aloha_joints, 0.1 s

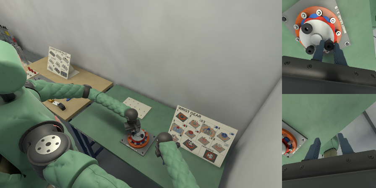R joints 83 76 -112 128 -110 69 -104, 529 -399 182, 0 0 -100, -33 -94 0, 48. L joints 49 21 -79 111 -128 98 146, 552 -96 119, 0 0 -100, -88 47 1, 25. Torso joints 922. Base. Camera 122 -678 1159, 50 55 -67, 73 -69 -3
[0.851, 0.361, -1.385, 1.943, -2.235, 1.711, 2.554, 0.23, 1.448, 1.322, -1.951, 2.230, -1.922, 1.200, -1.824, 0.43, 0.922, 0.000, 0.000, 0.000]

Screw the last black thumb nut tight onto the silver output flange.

[0.847, 0.362, -1.389, 1.939, -2.240, 1.705, 2.551, 0.00, 1.448, 1.322, -1.951, 2.230, -1.922, 1.200, -1.823, 0.43, 0.922, 0.000, 0.000, 0.000]
